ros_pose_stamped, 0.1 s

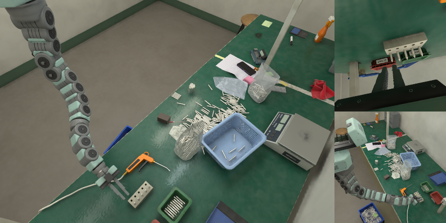R 796 -211 97, 88 0 -47, 0 100 0, 15. Base. Camera 1120 -279 1136, -38 45 -81, 76 65 0
pose: {position: {x: 0.7955, y: -0.2111, z: 0.0972}, orientation: {x: 0.000, y: 0.857, z: 0.001, w: 0.515}}
gripper: {position: 0.0149}
base: {forward: 0.0000, left: 0.0000, turn_left: 0.000}

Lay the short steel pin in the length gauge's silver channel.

pose: {position: {x: 0.8047, y: -0.2073, z: 0.0835}, orientation: {x: 0.000, y: 0.857, z: 0.001, w: 0.515}}
